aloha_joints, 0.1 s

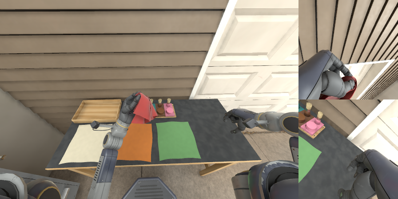R joints 107 57 -65 122 69 -89 2, 345 -404 236, 0 0 -100, 100 -1 0, 29, tips 15 17 125, 15 77 125, 6 44 74, -10 40 66, -21 39 59. L joints 24 -11 -35 113 130 -38 4, 406 28 395, -1 -64 76, -100 1 0, 0, tips 14 -39 123, 16 -53 125, 7 -45 63, -10 -43 56, -22 -42 51. Torso joints 610. Base. Camera 112 -3 673, 70 -3 -72, -4 -100 0
[0.421, -0.190, -0.603, 1.964, 2.264, -0.662, 0.072, 0.00, 0.014, -0.039, 0.123, 0.016, -0.053, 0.125, 0.007, -0.045, 0.063, -0.010, -0.043, 0.056, -0.022, -0.042, 0.051, 1.860, 1.000, -1.133, 2.130, 1.206, -1.554, 0.030, 0.30, 0.015, 0.017, 0.125, 0.015, 0.077, 0.125, 0.006, 0.044, 0.074, -0.010, 0.040, 0.066, -0.021, 0.039, 0.059, 0.610, 0.000, 0.000, 0.000]

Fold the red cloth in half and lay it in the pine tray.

[0.421, -0.189, -0.604, 1.963, 2.265, -0.661, 0.072, 0.00, 0.016, -0.050, 0.119, 0.018, -0.044, 0.121, 0.007, -0.045, 0.063, -0.010, -0.042, 0.057, -0.021, -0.042, 0.051, 1.859, 1.000, -1.133, 2.129, 1.206, -1.554, 0.030, 0.30, 0.015, 0.016, 0.125, 0.015, 0.077, 0.126, 0.006, 0.044, 0.074, -0.010, 0.040, 0.066, -0.022, 0.039, 0.059, 0.610, -0.008, -0.057, 0.000]
